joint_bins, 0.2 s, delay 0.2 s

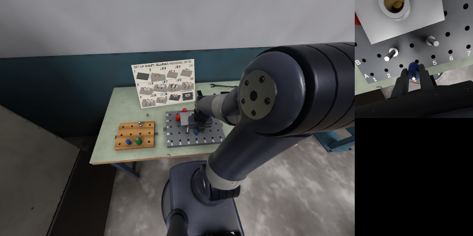R joints -2 12 124 0 44 2, 320 11 113, 0 0 -100, -1 -100 0, 23. Torso joints 530. Base. Head -5 55. Camera 12 148 695, 57 -5 -82, -8 -100 0

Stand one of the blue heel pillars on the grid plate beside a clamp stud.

138 137 131 128 115 118 0 128 128 128 128 128 128
